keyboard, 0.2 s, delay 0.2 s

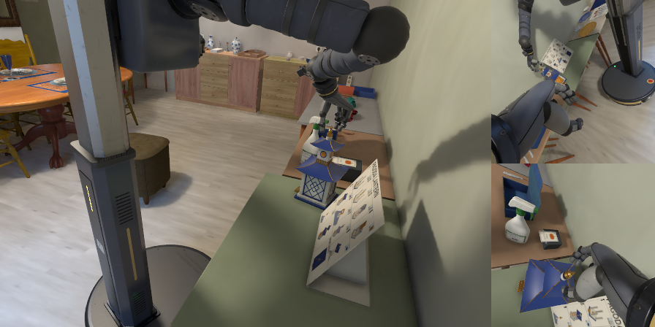R 303 326 911, 0 100 0, 89 0 46, 53, tips 15 13 124, 24 81 125, 6 81 125, -10 40 65, -22 40 58. L -213 205 1271, 2 100 1, -50 1 86, 36, tips 15 -21 124, 24 -72 125, 6 -72 125, -10 -40 66, -22 -39 59. Base. Camera 607, 3 47 88, 100 -6 0

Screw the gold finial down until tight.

R> d15 r25 s30 q4 z9 little 1 0 1
